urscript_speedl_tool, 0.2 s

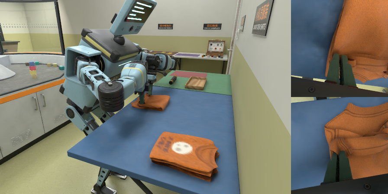R -17 395 974, 4 99 16, 28 -17 94, 3. L 31 396 1122, -8 99 -15, -27 -17 -95, 4. Base. Camera 439, 0 35 94, 100 0 0

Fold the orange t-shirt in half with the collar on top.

speedl(in_tool([0.000, 0.002, 0.001, 0.00, 0.00, 0.00]), a=5) # right
rq_move(226) # right
speedl(in_tool([0.000, 0.000, 0.000, 0.00, 0.00, 0.00]), a=5) # left
rq_move(230) # left
set_base([0.000, 0.000, 0.00])
